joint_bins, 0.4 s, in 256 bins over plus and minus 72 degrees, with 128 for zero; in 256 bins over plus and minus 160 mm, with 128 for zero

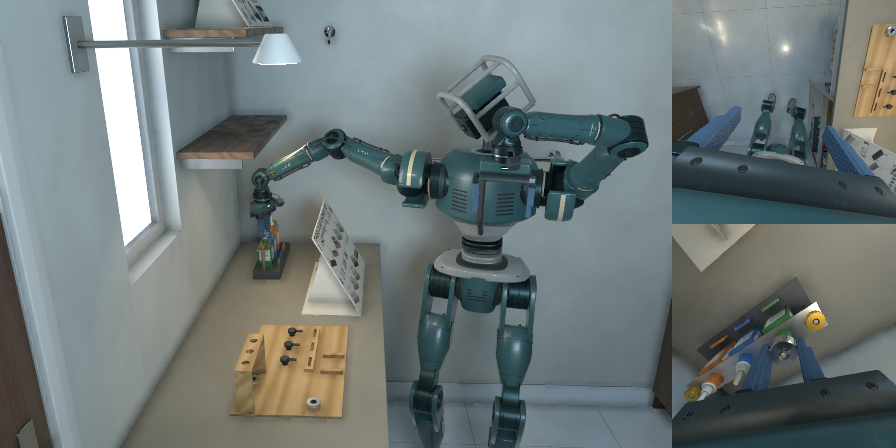R joints 56 119 -107 58 -47 62 -161, -7 -778 958, 0 -1 -100, 100 -7 0, 33. L joints 134 22 -103 88 -50 97 -116, 411 68 1261, 0 0 -100, 0 -100 0, 110. Torso joints 446. Base. Camera 1738 124 1683, -89 -32 -34, -33 94 -1

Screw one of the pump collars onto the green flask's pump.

126 136 130 146 117 110 140 1 128 128 128 128 128 128 128 255 128 128 128 128
